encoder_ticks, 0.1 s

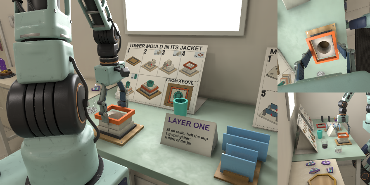R joints -35 16 -13 126 6 38 109, 373 151 881, 1 0 -100, -100 1 -1, 98. Torso joints 305. Base. Camera -181 -325 1230, 78 51 -36, 53 -85 -6
1649,2233,1904,3486,2116,2475,3289,98,305,0,0,2048

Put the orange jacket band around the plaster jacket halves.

1655,2252,1909,3490,2126,2457,3279,88,305,0,0,2048
